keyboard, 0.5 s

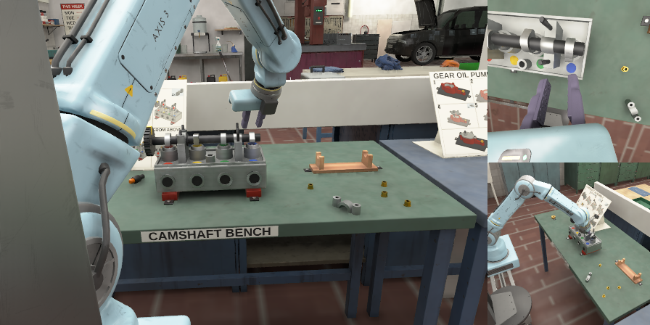R 28 203 851, -20 87 46, 94 3 35, 26. Base. Camera 395, -1 34 94, 100 2 0

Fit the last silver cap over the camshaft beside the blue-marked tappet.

> d96 f59 s35 i3 q8 j1
